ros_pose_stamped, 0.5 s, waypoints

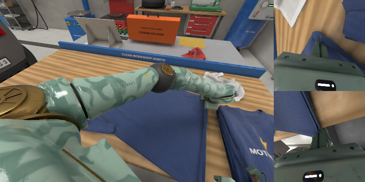R 304 -101 845, -15 42 -89, 17 -88 -45, 3. L 695 45 846, 53 17 -83, -69 -48 -54, 4. Base. Head 43 46. Camera 141 55 1336, 51 48 -72, 68 -73 0
right_pose: {position: {x: 0.3038, y: -0.1013, z: 0.8452}, orientation: {x: -0.967, y: -0.103, z: 0.056, w: 0.225}}
right_gripper: {position: 0.0032}
left_pose: {position: {x: 0.6953, y: 0.0453, z: 0.8458}, orientation: {x: -0.838, y: 0.463, z: -0.200, w: 0.210}}
left_gripper: {position: 0.0044}
base: {forward: 0.0000, left: 0.0000, turn_left: 0.000}
head: {pan: 0.752, tilt: 0.799}

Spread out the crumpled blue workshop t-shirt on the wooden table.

right_pose: {position: {x: 0.2881, y: -0.1119, z: 0.8443}, orientation: {x: -0.965, y: -0.103, z: 0.060, w: 0.235}}
right_gripper: {position: 0.0000}
left_pose: {position: {x: 0.6806, y: 0.0353, z: 0.8448}, orientation: {x: -0.843, y: 0.466, z: -0.171, w: 0.207}}
left_gripper: {position: 0.0023}
base: {forward: 0.0002, left: -0.0001, turn_left: 0.000}
head: {pan: 0.749, tilt: 0.799}
